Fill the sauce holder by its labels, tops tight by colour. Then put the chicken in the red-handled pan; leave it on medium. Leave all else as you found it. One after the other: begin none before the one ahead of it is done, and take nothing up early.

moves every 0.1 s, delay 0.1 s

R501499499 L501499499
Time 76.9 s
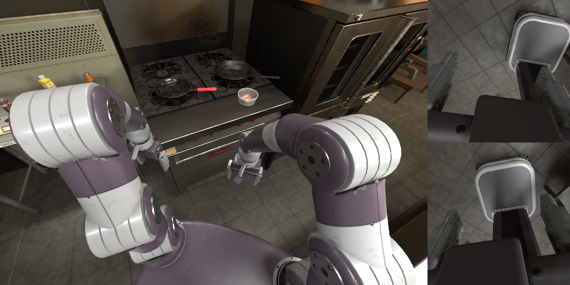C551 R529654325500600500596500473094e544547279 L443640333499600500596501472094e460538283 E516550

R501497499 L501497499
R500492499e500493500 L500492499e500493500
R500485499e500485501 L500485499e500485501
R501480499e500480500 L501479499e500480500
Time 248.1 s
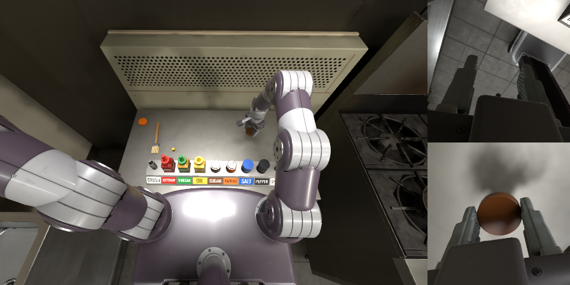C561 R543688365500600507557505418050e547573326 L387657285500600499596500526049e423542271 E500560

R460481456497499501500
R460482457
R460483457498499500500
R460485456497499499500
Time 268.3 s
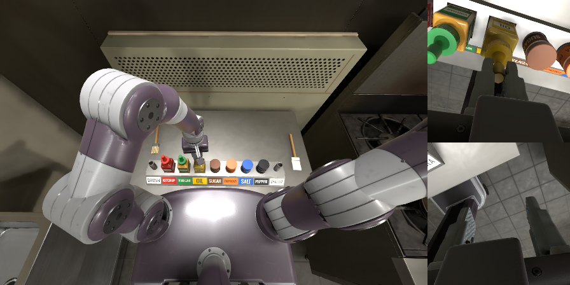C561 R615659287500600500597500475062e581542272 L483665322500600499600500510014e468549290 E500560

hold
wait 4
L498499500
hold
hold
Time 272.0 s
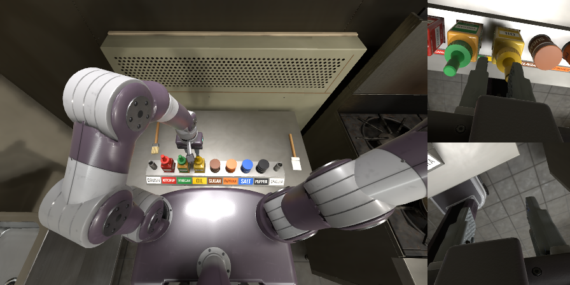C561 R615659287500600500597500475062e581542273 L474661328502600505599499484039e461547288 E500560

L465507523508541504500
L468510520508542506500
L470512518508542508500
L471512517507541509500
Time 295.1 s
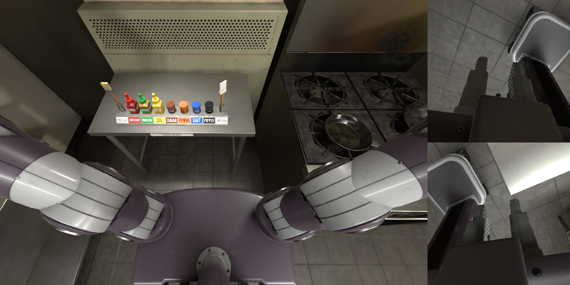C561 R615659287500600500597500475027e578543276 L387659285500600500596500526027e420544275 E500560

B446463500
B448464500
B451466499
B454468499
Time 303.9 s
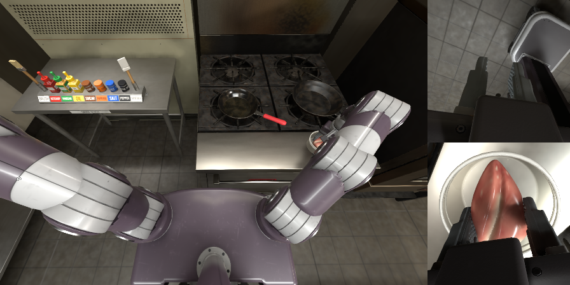C561 R635680350504600505570501429056e597575309 L387657285499600500596500526027e424543271 E500560

R490465505500499500500
R477465513500498500500
R466468520500495500500
R459475525500493500500
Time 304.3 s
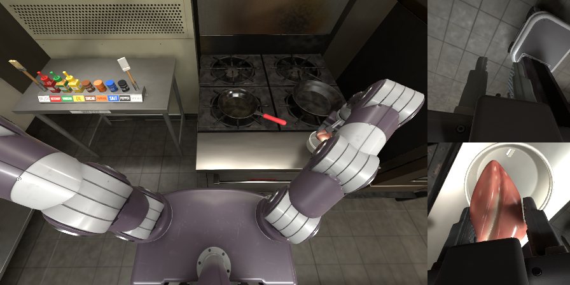C561 R626664356505600506573500432056e588565308 L387657285499600500596501526027e423544271 E500560

R456482527500491501500
R455486528500488501500
R455490529501486500500
R454493529502486500500
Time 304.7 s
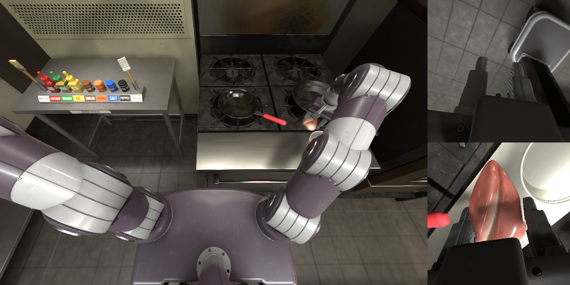C561 R609658366504600506582500443056e578562313 L387658285499600500596500526027e424543271 E500560

R454495529503485499500
R454496529503484499500
R454498529504484499500
R454500530505484499500
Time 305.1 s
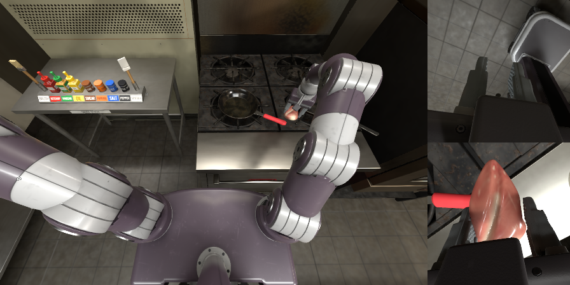C561 R589656379504599511593500463056e567562318 L387658285500600500596500526027e424543271 E500560

R454501530505484499500
R454503530506484499500
R454505530506485499500
R454507529505486499500
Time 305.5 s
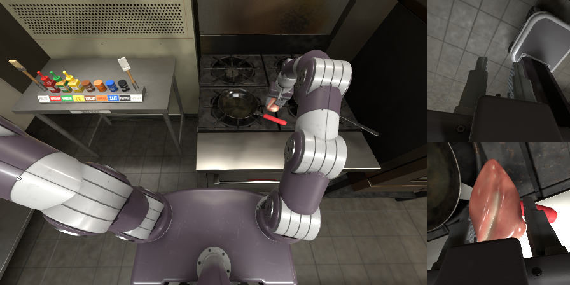C561 R565658394503598520599499489056e557567323 L387658285500600500596500526027e424543271 E500560

R455509529505488499500
R455511529504490500500
R456514528503491501500
R458516526503493501500
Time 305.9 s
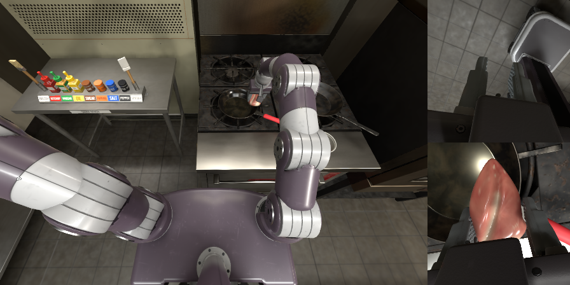C561 R548662405500597524600499504056e548577330 L387658285500600500596500526027e424543271 E500560

R466516521502496501500
R477512514
R488507508
R497503502501500501500
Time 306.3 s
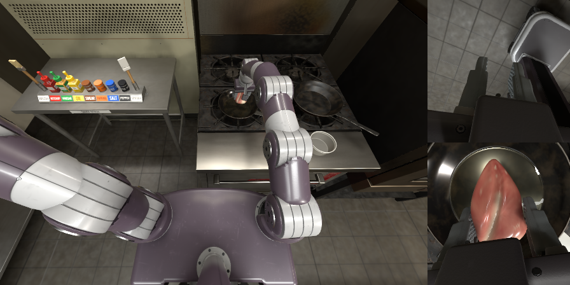C561 R534669413499597525600499509056e542588334 L387658285500600500596500526027e424543270 E500560

hold
hold
R501499499
hold
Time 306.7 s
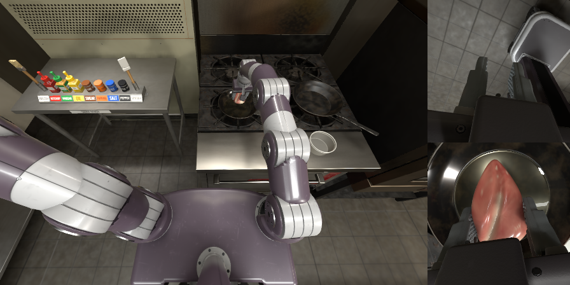C561 R534669414498597526600500509056e542588334 L387658285500600500596500526027e424543270 E500560

R501500499
R501505498
R501512497
R501519497
R501523497500499500500
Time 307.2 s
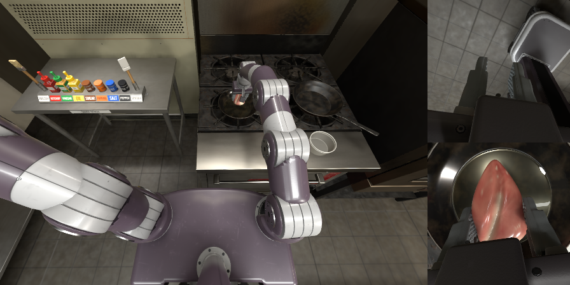C561 R534675413498597526600500509056e542591335 L387658285500600500596500526027e424543271 E500560

R501522496
R501518497
R501514498
R501510499
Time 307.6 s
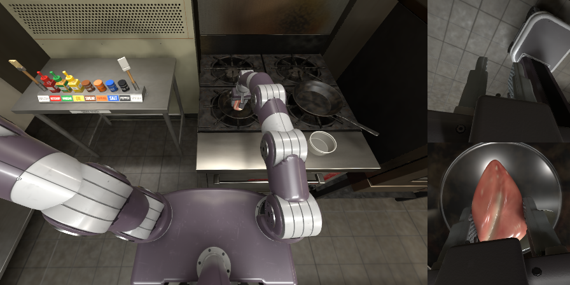C561 R534683412498597525600500510056e542596336 L387658285500600500596500526027e424543270 E500560

hold
R501502498
hold
hold
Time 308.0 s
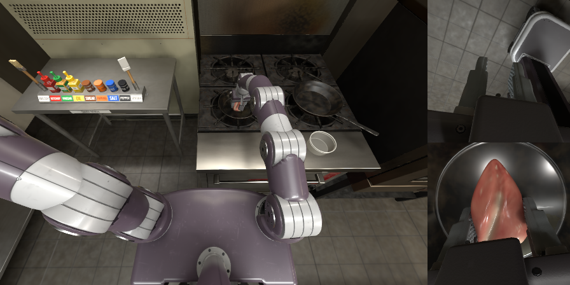C561 R534685413498597526600500510056e542597337 L387658285500600500596500526027e424544271 E500560

hold
R501500498500500500530
hold
R501498499
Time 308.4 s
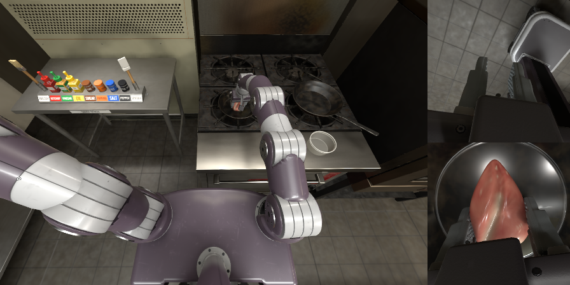C561 R534685412498597526600500510086e542597336 L387658285500600500596500526027e424543271 E500560

R501495499
R501489499
R501481499
R501472497
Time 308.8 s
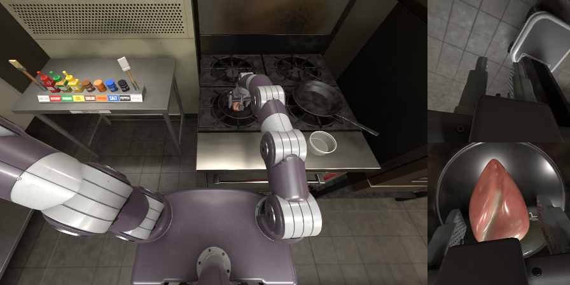C561 R534682412498597526600500510086e542593336 L387658285500600500596500526027e424543270 E500560

R501466493
R502458487
R502453482
R502461483
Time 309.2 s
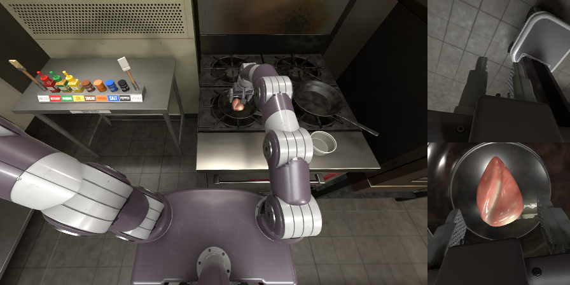C561 R535663408498596527600500510086e543577330 L387658285500600500596500526027e424543270 E500560

R502474488
R502488494
hold
hold
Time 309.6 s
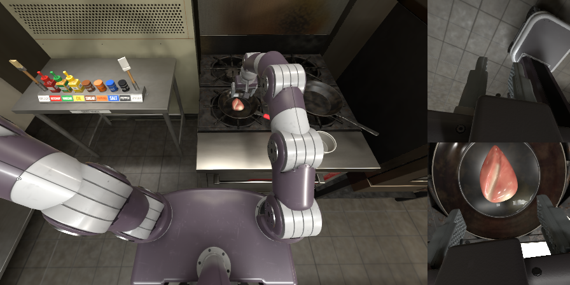C561 R535656405498597526600500510086e543572328 L387658285500600500596500526027e424544271 E500560

hold
hold
hold
R501498499
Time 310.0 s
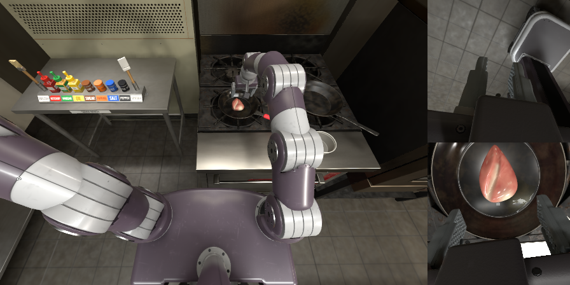C561 R535656405498597526600500510086e543572327 L387658285500600500596500526027e424543271 E500560

hold
R501499499
hold
R501499498
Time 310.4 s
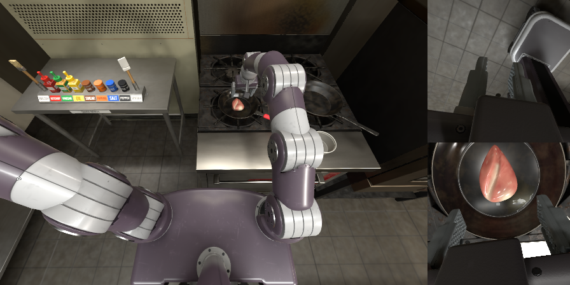C561 R535656405498597526600500510086e543572327 L387658285500600500596500526027e424543271 E500560

hold
B497500500
B487500500
B474500501
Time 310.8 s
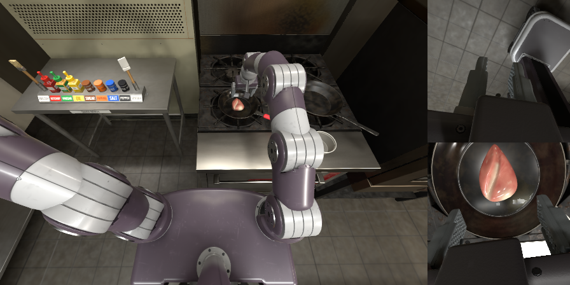C561 R535657404498597526600500510086e543571325 L387658284500600500596500526027e424543268 E500560

B461500501
B451500502
B444499502
B440499502
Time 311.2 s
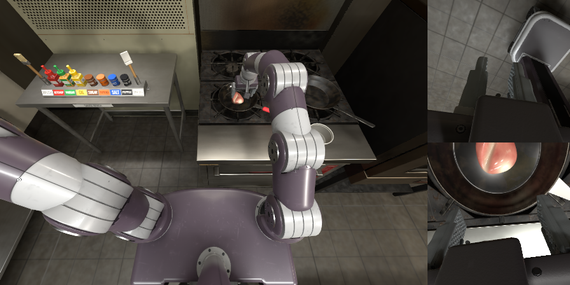C561 R535656404498597526600500510086e543571326 L387658284500600500596500526027e425543270 E500560

B439499501
B442500501
B449500502
B458500502
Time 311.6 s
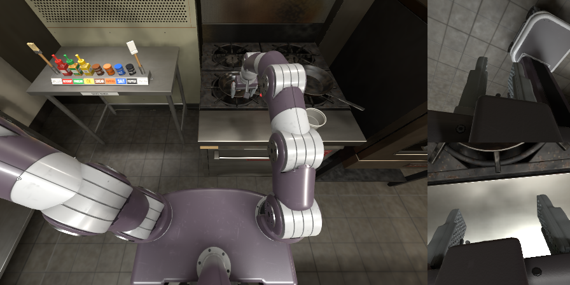C561 R535656405498597526600500510086e543572328 L387658285500600500596500526027e424544272 E500560

B469499501
B482500500
R502502504
hold
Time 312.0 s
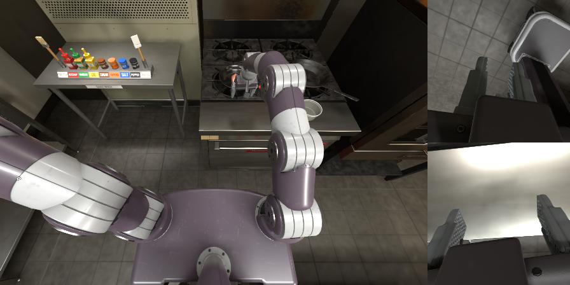C561 R535655406498596526600500510086e543572330 L387657286500600501596500526027e424544273 E500560

hold
hold
hold
hold
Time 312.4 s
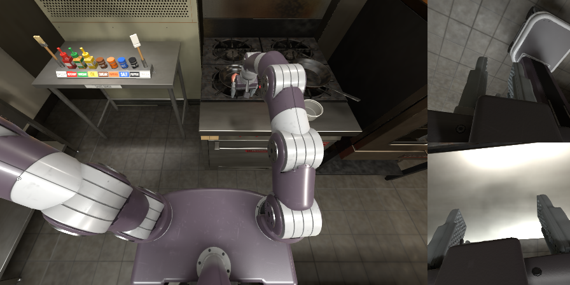C561 R535656405498597526600500510086e543571326 L387658284500600500596500526027e424543270 E500560

hold
hold
hold
hold
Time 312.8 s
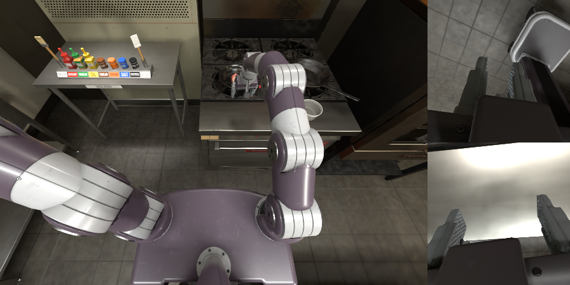C561 R535656405498597526600500510086e543572327 L387658285500600500596500526027e424544271 E500560

R502499490501500500460
R503500480502500500460
R503503467507500501471
R504507457512501501500
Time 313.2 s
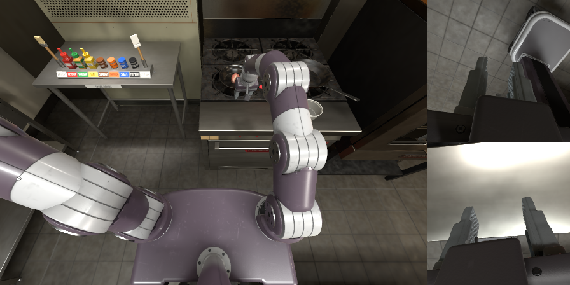C561 R536657397497595531600500510040e544564321 L387658285500600500596500526027e424543270 E500560

R505514453519501502500
R505521454525500502500
R506529460531500502500
R505535467534500502500
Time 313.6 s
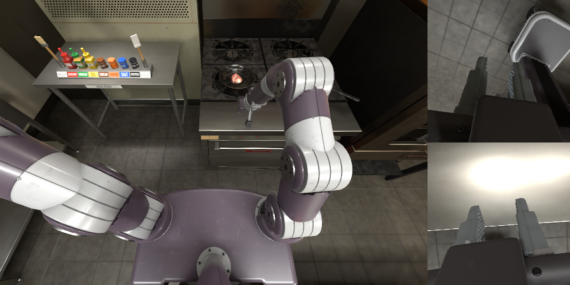C561 R538667379495577563600499509040e545560311 L387658285500600500596500526027e424544271 E500560

R503539475536500503500
R503542481537500503500
R503545487535501503500
R503547491532502502500
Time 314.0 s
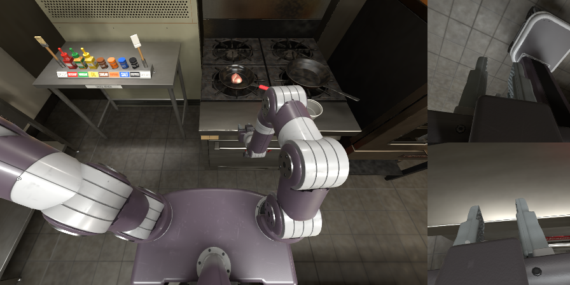C561 R539685370493535594600500508040e544596320 L387658285500600500596500526027e424543271 E500560

R502550497528503502500
R502552503522504501500
R502551510514504500500
R502547517507503501500
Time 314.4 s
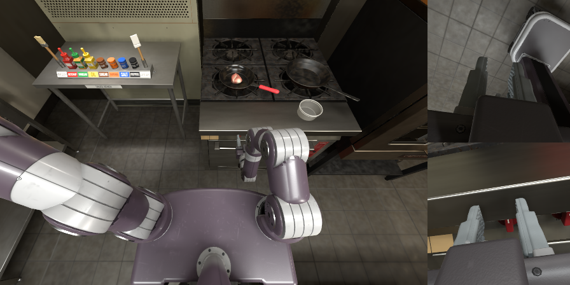C561 R540707371498502600600499502040e542638317 L387658285500600500596500526027e424543271 E500560

R501533519
R500519516500501500500
R500508510
hold
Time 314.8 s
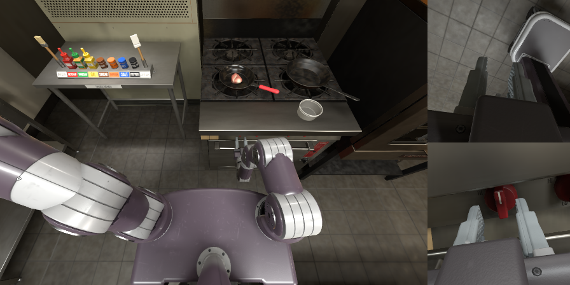C561 R540717377500499600600500500040e542649315 L387658285500600500596500526027e424543271 E500560

hold
hold
hold
R501500500
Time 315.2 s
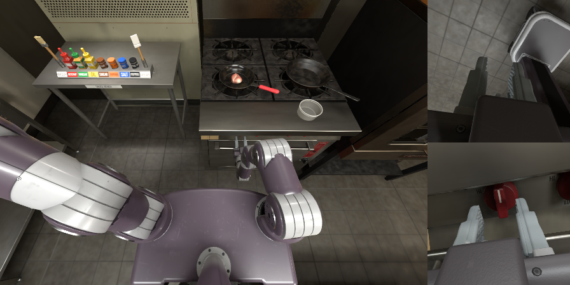C561 R540717378500500600600500500040e542649315 L387658285500600500596500526027e424544271 E500560

R500501501
hold
hold
hold
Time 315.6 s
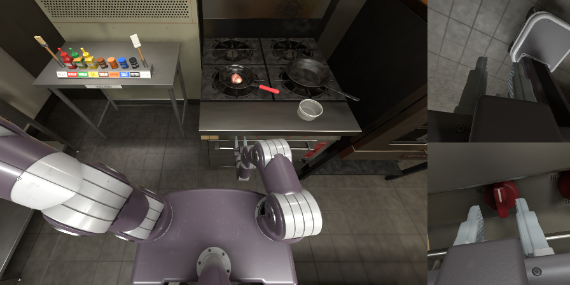C561 R540717379500500600600500500040e542649315 L387658285500600500596500526027e424543271 E500560

R502499505500499500492
R504498510
R504498513
R502499514499500501500
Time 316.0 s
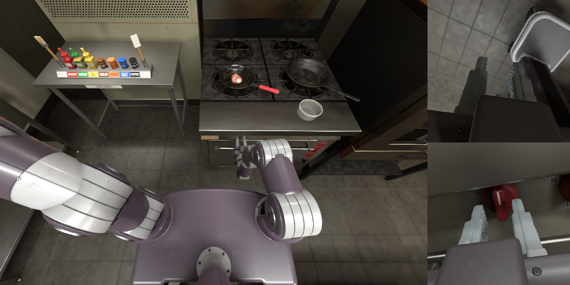C561 R541717383499500600600500501032e543649316 L387658285500600500596500526027e424544271 E500560

R501499512
R501498510500500500500
R501499505
hold
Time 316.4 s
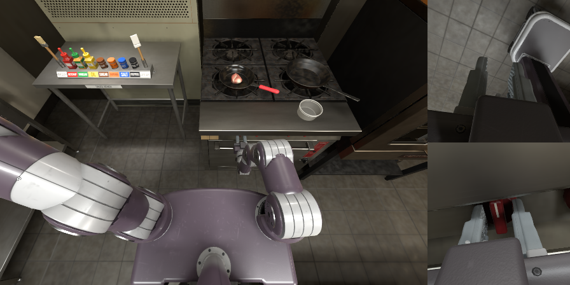C561 R541717387499500600600500501032e544649317 L387658285500600500596500526027e424544271 E500560

R500499500500500500468
hold
hold
hold
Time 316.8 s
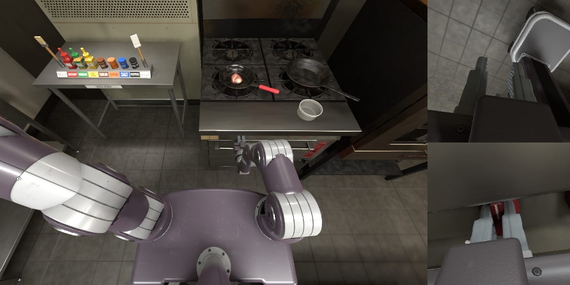C561 R541717387499500600600500501013e544649317 L387658285500600500596500526027e424543271 E500560

R501499500500500499500
R501499500500500492500
R501500500500500484500
R501500500500500473500
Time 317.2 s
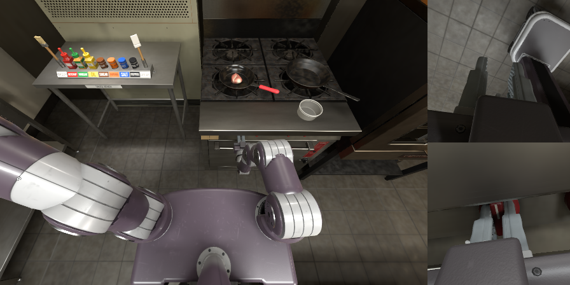C561 R541717387499500600600492501013e544649317 L387658285500600500596500526027e424543271 E500560

R501499500500500464500
R501499500500500460500
R502499500500500460500
R502499500500500460500
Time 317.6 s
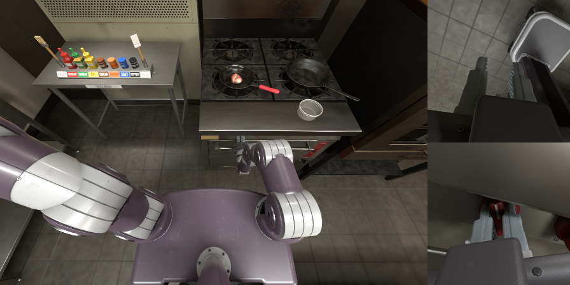C561 R541717387499500600577436501014e544649317 L387658285500600500596500526027e424544271 E500560

R502499500500500460500
R502499500500500460500
R502499500500500460500
R502499500500500459500
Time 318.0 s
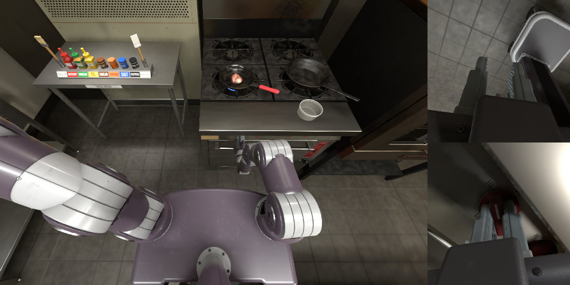C561 R541717387499500600527404501014e544649317 L387658285500600500596500526027e424543271 E500560

R502499500500500460500
R502498500500500460500
R502498500500500461500
R502498500500500469500
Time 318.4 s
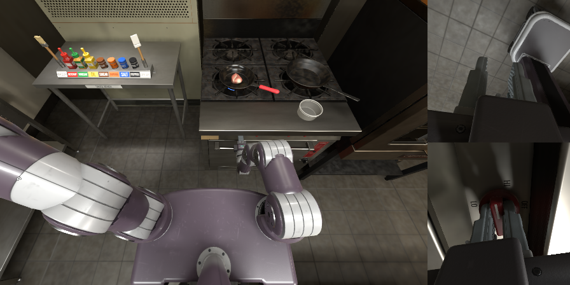C561 R541717387499500600467406500014e543649317 L387658285500600500596500526027e424543271 E500560

R502498500500500479500
R502498500500500489500
R502498500500500496500
hold
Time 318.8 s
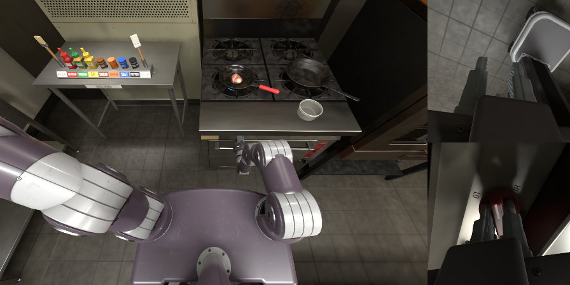C561 R541717387499500600449414500014e543649317 L387658285500600500596500526027e424543271 E500560

hold
R502498500500500500520
hold
hold
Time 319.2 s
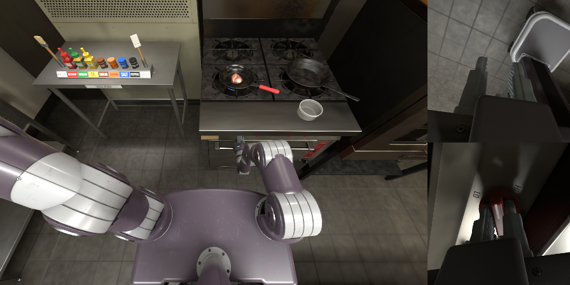C561 R541717387499500600448414500034e544649318 L387658285500600500596500526027e424544271 E500560

hold
R501499497
R501499491
R501499484
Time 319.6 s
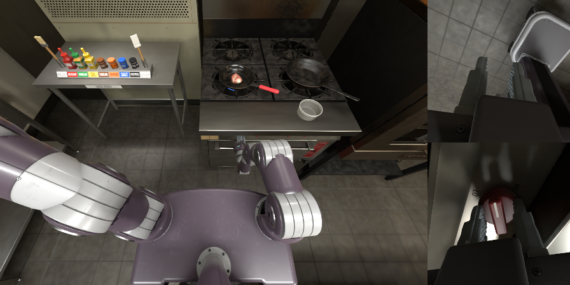C561 R541717385499501600448414500034e544649317 L387658285500600500596500526027e424544271 E500560

R500499479
R500499474
R501500467
R501499462
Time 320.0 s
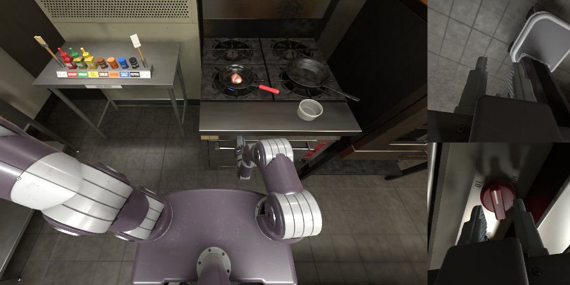C561 R541717374499501600448414500034e543648315 L387658285500600500596500526027e424544271 E500560

R500499458
R500499463
R501499473
R501500484
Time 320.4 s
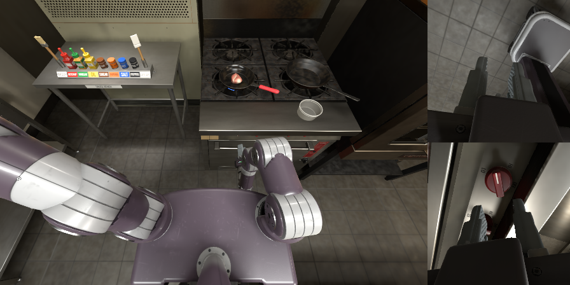C561 R541717360499501600448414500034e541649311 L387658285500600500596500526027e424544271 E500560

R501500493
hold
hold
hold
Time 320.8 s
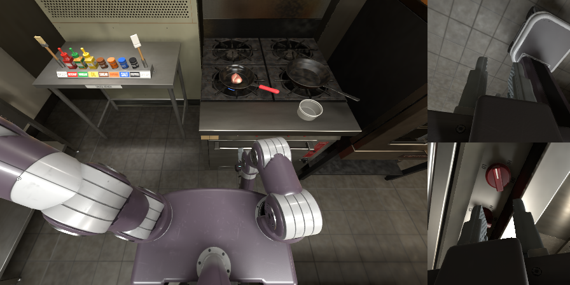C561 R541717357499501600448414500034e541649310 L387658285500600500596500526027e424543271 E500560

hold
hold
hold
hold
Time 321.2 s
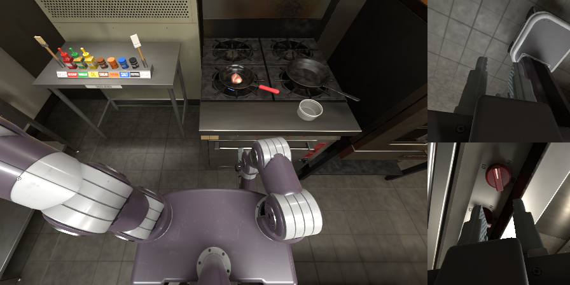C561 R541717357499500600448414500034e541649310 L387658285500600500596500526027e424544271 E500560

hold
hold
hold
hold
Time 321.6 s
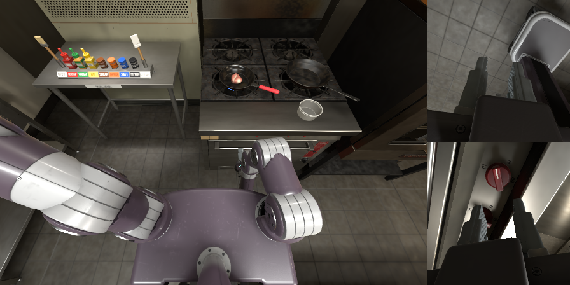C561 R541717357499501600448414500034e541649310 L387658285500600500596500526027e424543271 E500560

hold
hold
hold
hold
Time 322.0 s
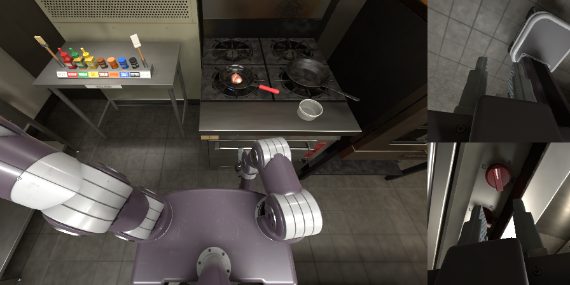C561 R541717357499501600448414500034e541649310 L387658285500600500596500526027e424543271 E500560

done
